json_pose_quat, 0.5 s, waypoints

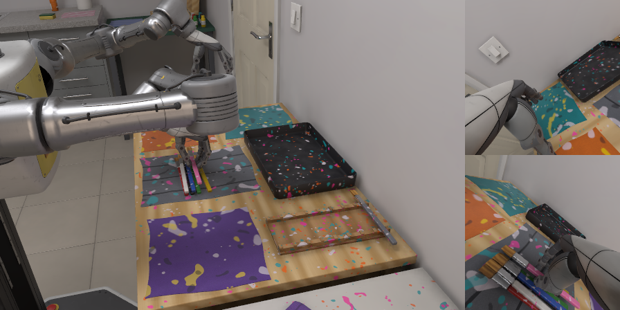R 469 82 844, 0 0 -100, 100 7 0, 8, tips 16 38 135, 25 62 136, 7 61 135, -11 60 131. L 578 347 1007, 0 0 -100, -100 0 0, 104, tips 9 10 133, 25 -112 135, 7 -113 135, -11 -113 131. Base. Camera 375 -924 1427, 18 85 -49, 97 -22 -4
{"right": {"position": [0.469, 0.082, 0.844], "rotation": [0.000, -0.680, -0.733, 0.001], "gripper": 0.008, "thumb": [0.016, 0.038, 0.135], "index": [0.025, 0.062, 0.136], "middle": [0.007, 0.061, 0.135], "ring": [-0.011, 0.060, 0.131]}, "left": {"position": [0.578, 0.347, 1.007], "rotation": [0.001, 0.707, -0.707, 0.000], "gripper": 0.104, "thumb": [0.009, 0.010, 0.133], "index": [0.025, -0.112, 0.135], "middle": [0.007, -0.113, 0.135], "ring": [-0.011, -0.113, 0.131]}, "base": [0.000, 0.000, 0.000]}

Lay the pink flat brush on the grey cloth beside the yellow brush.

{"right": {"position": [0.510, 0.079, 0.838], "rotation": [0.000, -0.673, -0.740, -0.001], "gripper": 0.000, "thumb": [0.018, 0.050, 0.131], "index": [0.024, 0.055, 0.133], "middle": [0.007, 0.060, 0.134], "ring": [-0.011, 0.058, 0.131]}}
